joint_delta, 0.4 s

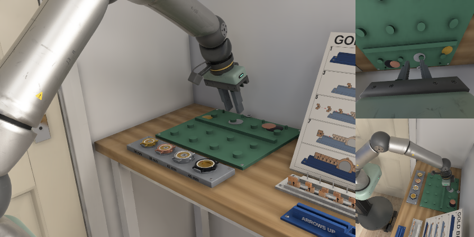R joints -3 40 9 80 -13 42 17, 710 89 56, 33 0 -95, 0 100 0, 27. Torso joints 487. Camera -36 -548 404, 61 71 -35, 73 -67 -9

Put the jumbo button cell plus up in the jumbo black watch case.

R477581478400481441516500
